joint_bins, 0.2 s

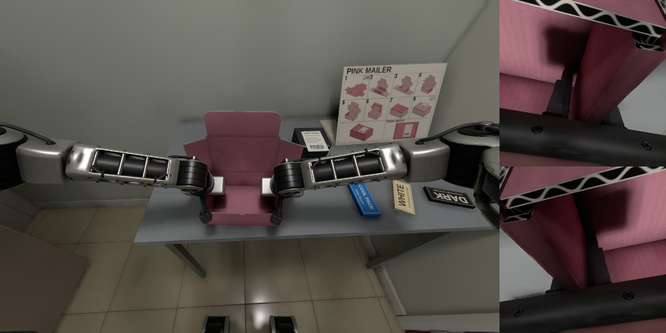R joints 76 29 -110 108 42 -70 96, 434 -86 24, 41 -1 -91, 2 100 0, 11. L joints 77 36 -111 110 42 -66 91, 438 124 24, 40 0 -91, 1 100 0, 23. Torso joints 462. Base. Head 0 49. Camera 118 0 513, 66 0 -75, 0 -100 0

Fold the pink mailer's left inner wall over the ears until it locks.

128 128 128 128 128 128 128 72 128 128 128 128 128 128 128 54 128 128 128 128 128 128
